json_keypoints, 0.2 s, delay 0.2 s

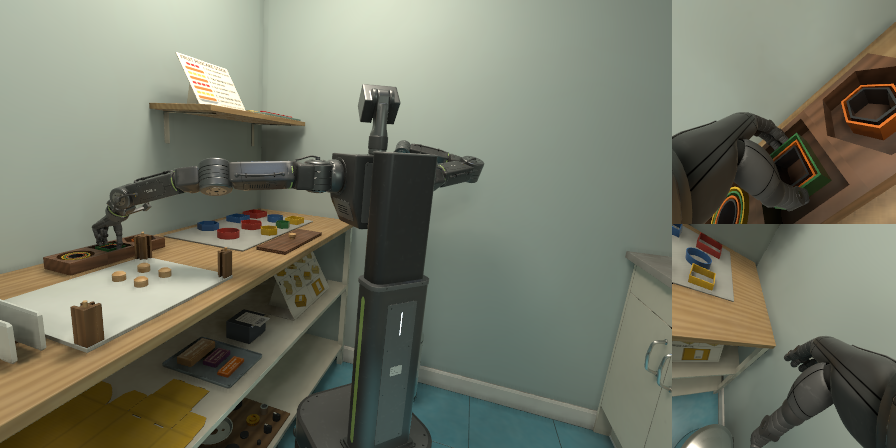R 406 -286 226, 0 0 -100, 100 0 0, 81, tips 13 -10 103, 18 89 104, 3 90 105, -11 90 102, -24 88 86. L 347 813 40, 1 1 -100, -72 -69 -1, 55, tips 12 -5 104, 20 -73 105, 5 -73 105, -8 -36 48, -18 -35 43. Base. Camera -983 678 406, 87 -45 -22, -45 -89 6
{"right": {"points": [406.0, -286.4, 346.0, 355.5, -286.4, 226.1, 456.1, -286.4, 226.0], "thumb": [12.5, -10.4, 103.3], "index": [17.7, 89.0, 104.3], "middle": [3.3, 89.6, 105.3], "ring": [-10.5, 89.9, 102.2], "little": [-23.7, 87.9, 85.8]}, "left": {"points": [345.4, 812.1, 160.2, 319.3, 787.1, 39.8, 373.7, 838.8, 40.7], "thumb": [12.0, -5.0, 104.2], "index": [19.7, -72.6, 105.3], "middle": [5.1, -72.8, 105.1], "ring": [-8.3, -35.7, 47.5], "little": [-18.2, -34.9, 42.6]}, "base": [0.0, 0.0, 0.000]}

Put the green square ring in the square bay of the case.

{"right": {"points": [405.8, -286.4, 346.1, 355.2, -286.2, 226.2, 455.8, -286.2, 226.0]}, "left": {"points": [345.5, 812.3, 159.7, 318.5, 786.3, 39.2, 375.2, 840.4, 40.3], "thumb": [10.9, 2.5, 104.2], "index": [19.7, -72.1, 105.8], "middle": [4.6, -72.9, 105.6], "ring": [-8.4, -34.9, 48.3], "little": [-17.9, -35.0, 42.5]}}
